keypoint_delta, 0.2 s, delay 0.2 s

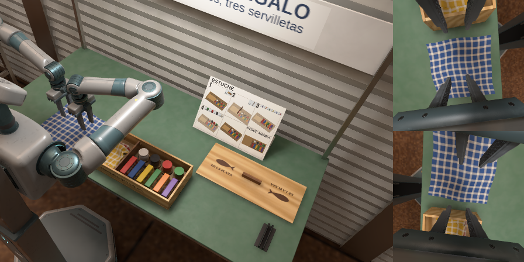R -434 1263 1062, 1 100 0, 51 0 86, 45. L -553 1272 1150, 1 100 0, -51 0 -86, 45. Base. Camera 1390, 6 77 64, 100 -8 0

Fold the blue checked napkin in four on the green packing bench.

R475537506498499500498499500 L414531529498500501498500501 B500500500
